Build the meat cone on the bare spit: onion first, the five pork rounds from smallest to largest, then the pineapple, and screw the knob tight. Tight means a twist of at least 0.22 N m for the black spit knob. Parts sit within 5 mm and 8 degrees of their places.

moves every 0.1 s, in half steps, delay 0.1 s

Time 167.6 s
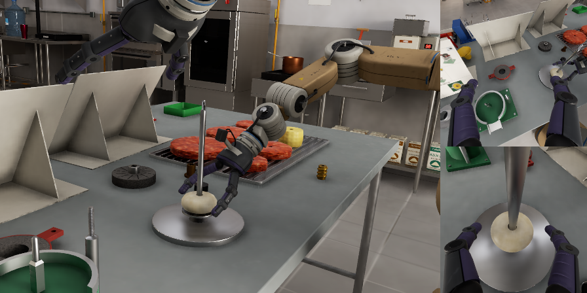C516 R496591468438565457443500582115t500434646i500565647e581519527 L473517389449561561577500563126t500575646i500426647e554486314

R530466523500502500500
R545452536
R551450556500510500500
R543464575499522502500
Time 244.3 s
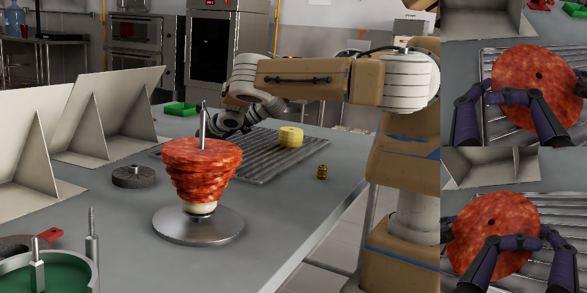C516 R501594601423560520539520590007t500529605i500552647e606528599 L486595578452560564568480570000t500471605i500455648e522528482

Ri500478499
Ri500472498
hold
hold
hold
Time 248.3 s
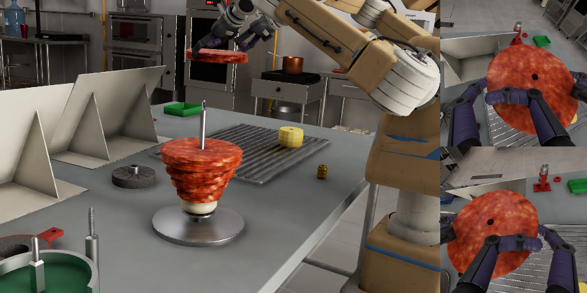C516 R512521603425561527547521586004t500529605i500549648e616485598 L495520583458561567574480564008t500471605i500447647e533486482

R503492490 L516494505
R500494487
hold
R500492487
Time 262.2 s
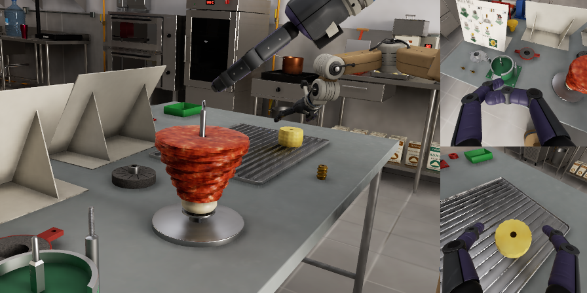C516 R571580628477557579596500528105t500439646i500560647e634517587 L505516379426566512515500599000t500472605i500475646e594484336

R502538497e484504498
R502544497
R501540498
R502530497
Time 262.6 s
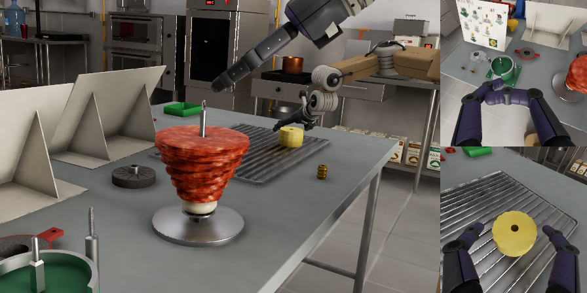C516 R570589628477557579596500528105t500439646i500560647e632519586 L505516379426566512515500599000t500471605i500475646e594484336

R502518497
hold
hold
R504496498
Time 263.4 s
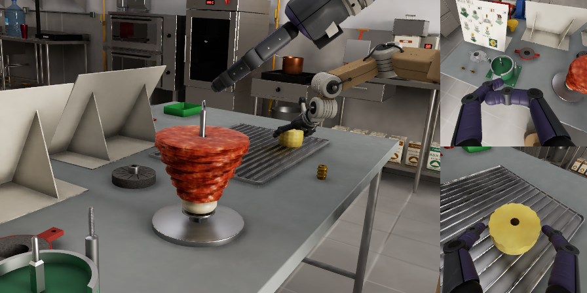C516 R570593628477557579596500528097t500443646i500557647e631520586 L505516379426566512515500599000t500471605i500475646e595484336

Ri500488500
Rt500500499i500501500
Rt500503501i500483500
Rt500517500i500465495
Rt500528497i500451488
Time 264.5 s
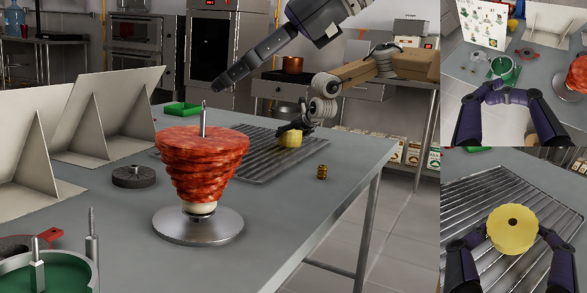C516 R570593628477557578596500528079t500450646i500545646e631520586 L505516379426566512515500599000t500471605i500475646e594484336

R504480498
R496462495
R488444489500496500500
R476430479500492500500
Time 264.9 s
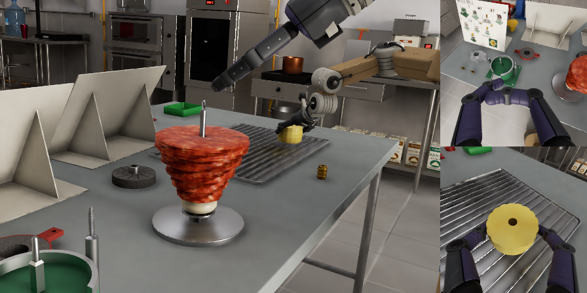C516 R570588628476558578596500529079t500450646i500545646e632520586 L505516379426566512515500599000t500472605i500475646e595484336

R463422470500486500500
R450424460500480500500
R440428453502478501500
R434430448502476501500
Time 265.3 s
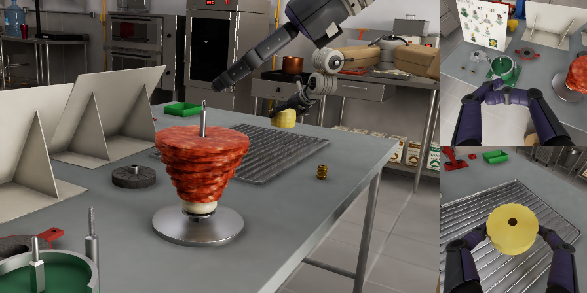C516 R560573621467558574591500540079t500450646i500545646e631515586 L505516379426566512515500599000t500471605i500475646e595484336

R431430445500474500500
R435434443500474500500e476468485
R437438440500474500500e473466482 L504498498
R439440434502472501500
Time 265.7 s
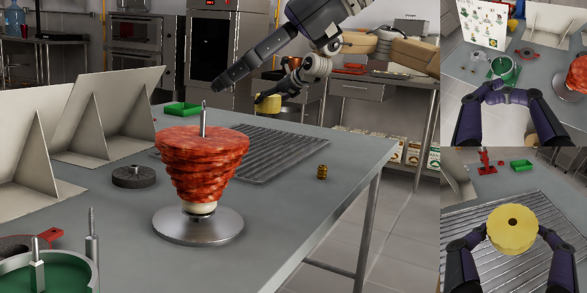C516 R544559609453558567582500558079t500450646i500545646e626509583 L505516379426566512515500599000t500472605i500475646e595484336

R443444427500474503500
R445448423499474502500
R446450422500474500500
R444448418500472500500
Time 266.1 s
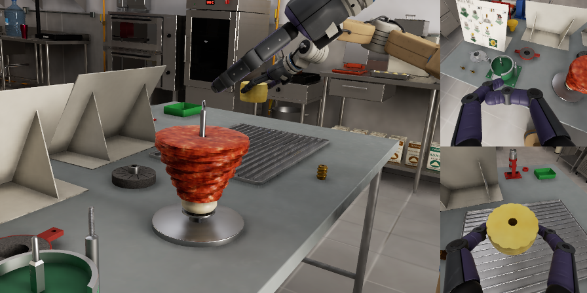C516 R531548593440558556569500573079t500450646i500545646e620503579 L505516379426566512515500599000t500471605i500475646e595484336

R446450419499472502500
R446450422499474502500
R446450422500474500500
R450454417502474501500e469474464
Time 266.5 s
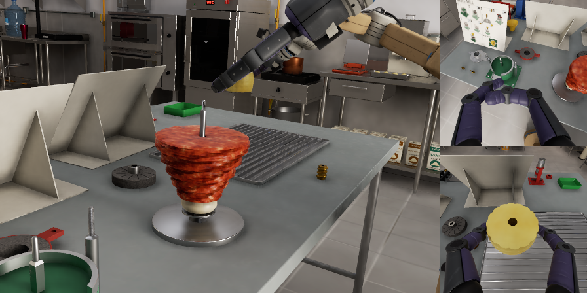C516 R518538576431558543553500585079t500450646i500545646e613498573 L505516378426566512515500599000t500472605i500475646e595484335

R456458412500472503500e469476464
R463464410499472502500e472482467
R468470406499474502500
R473474400499474502500
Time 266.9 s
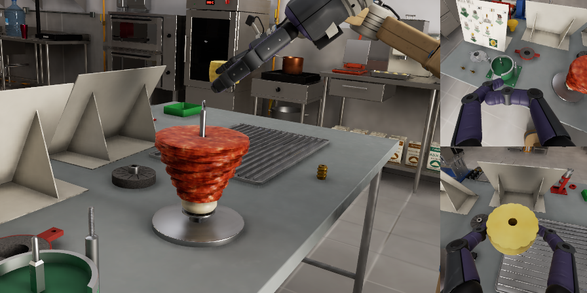C516 R508530556423558528534501594079t500450646i500545646e607493566 L505516378426566512515500599000t500471605i500475646e595484335

R476476399500474500500
R476478399500472500500
R476478399499472502500
R476478399499474502500
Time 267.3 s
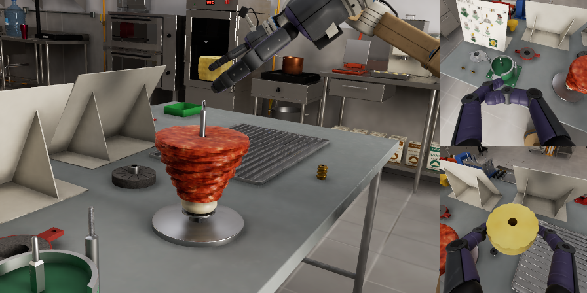C516 R501526533419558511514501599079t500450646i500545646e602490558 L505516378426566512515499599000t500471605i500475646e595484335

R477478400500474500500
R481480398500472500500
R486484399499472502500
R493488397499474502500
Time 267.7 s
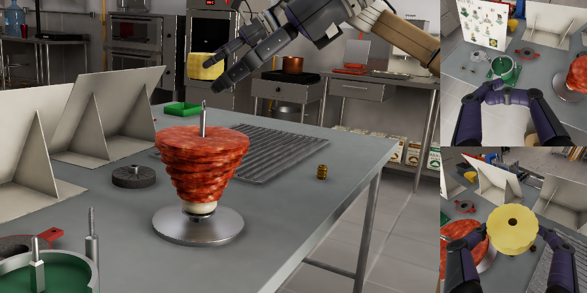C516 R496523510419558495494500600079t500450646i500545646e596488548 L505516378426566512515499599000t500472605i500475646e595484335

R500492397499474502500
R505496396499474502500
R508498396499474502500
R507496405500476500500
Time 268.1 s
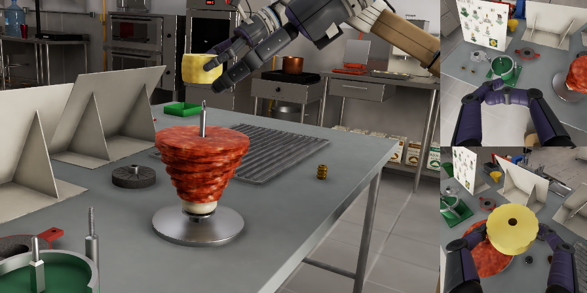C516 R495522486421558479475501597079t500450646i500545646e592488538 L505516378426566512515499599000t500471605i500475646e595484335

R507496418500478500500
R507496438499482502500
R506496462499488502500
R506498482
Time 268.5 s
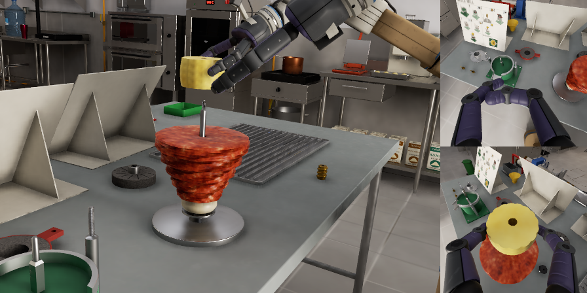C516 R496522469425558468461501592079t500450646i500545646e589488530 L505516378426566512515499599000t500472605i500475646e595484335

hold
R504496501
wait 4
R504496505
hold
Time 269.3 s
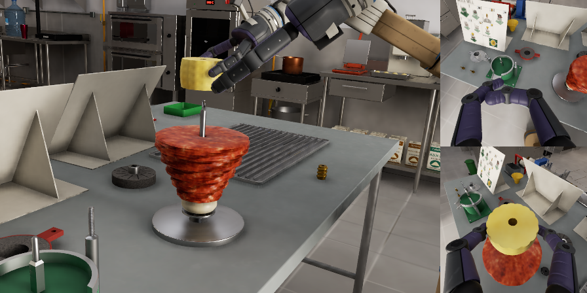C516 R496522468425558467460501592079t500450646i500545646e589489528 L505516378426566512515499599000t500472605i500475646e595484335

hold
hold
R508504503
R512510504
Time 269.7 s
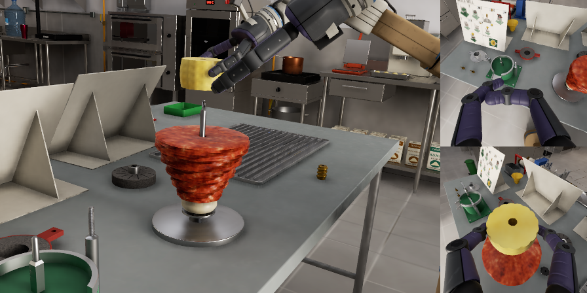C516 R496522468425558467460501592079t500450646i500545646e589489528 L505516378426566512515499599000t500471605i500475646e595484335

R511516506
R508520506
R506524505
R505526504
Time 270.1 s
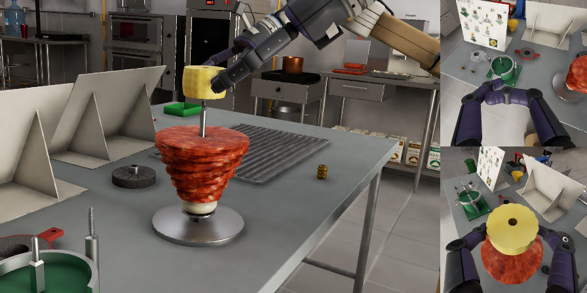C516 R497527469425557467460501592079t500450646i500545646e588491531 L505516378426566512515499599000t500471605i500475646e595484335

R504526501
R503526502
R503534502
R503542502
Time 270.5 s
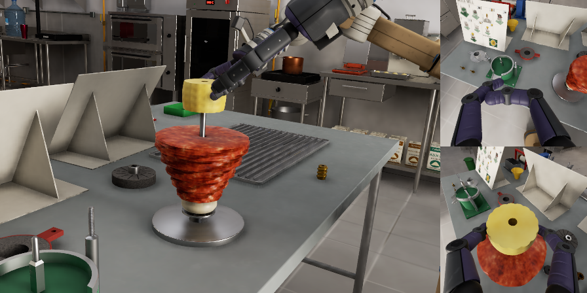C516 R497534469425558467460501592079t500450646i500545646e587494533 L505516378426566512515499599000t500472605i500475646e595484335

R503550502
R503552502
R505538504
R506518502
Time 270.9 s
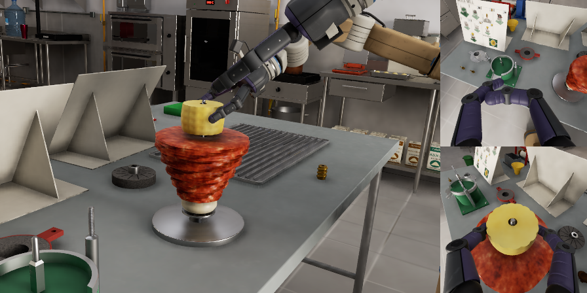C516 R497546469425558467460501592079t500450646i500545646e585501535 L505516378426566512515499599000t500471605i500475646e595484335

hold
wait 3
R502498501t500526497i500463492
Rt500509500i500487499
Rt500499500i500501500
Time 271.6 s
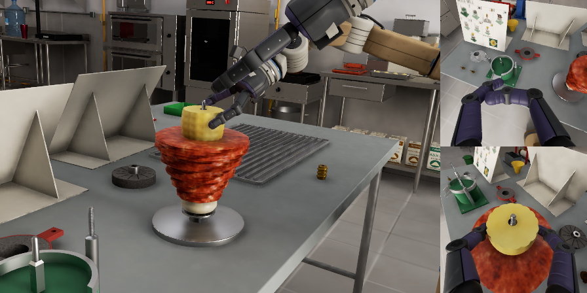C516 R497547469425557467460501592081t500449646i500547646e585502535 L505516378426566512515499599000t500471605i500475646e595484335

Rt500497500i500503500
Rt500495500i500504500
Rt500487500i500514500
Rt500491500
Rt500496500i500508500
Rt500501500
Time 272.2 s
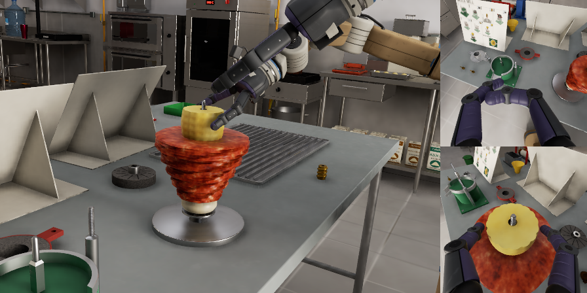C516 R497547469425557467460501592105t500438646i500559647e585502535 L505516378426566512515499599000t500471605i500475646e595484335

hold
R509492504
R518484509
R534468515
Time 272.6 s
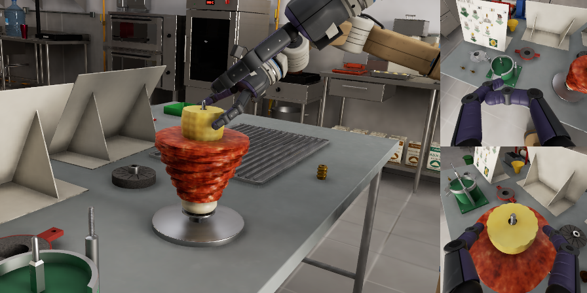C516 R498546469425557467460501592106t500439646i500561647e585501535 L505516378426566512515499599000t500472605i500475646e595484335

R552450527
R567444538504502498500
R572454551513508492500
R569474565522514487500e531444508
